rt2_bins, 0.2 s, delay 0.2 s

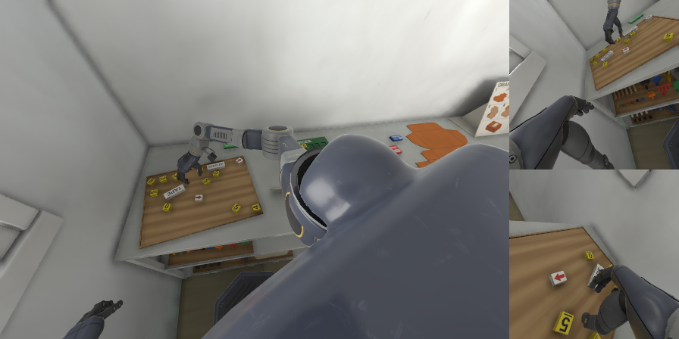R 592 -190 73, 3 -1 -100, 20 98 0, 46, tips 15 16 124, 24 78 125, 6 77 125, -10 41 62, -22 39 56. L 279 210 154, 0 0 -100, -94 33 0, 96, tips 15 12 123, 21 -106 124, 4 -106 125, -13 -107 122, -28 -104 102. Base. Head -47 52. Camera 84 -57 705, 42 -45 -79, -73 -69 0

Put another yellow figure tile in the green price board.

0 150 165 124 125 120 102 133 128 128 128 128 128 128 128 128 128 128 128 129 129 128 129 128 128 128 128 128 128 0 128 128 128 128 128 128 128 128 128 128 128 128 128 128 128 128 128 128 128 128
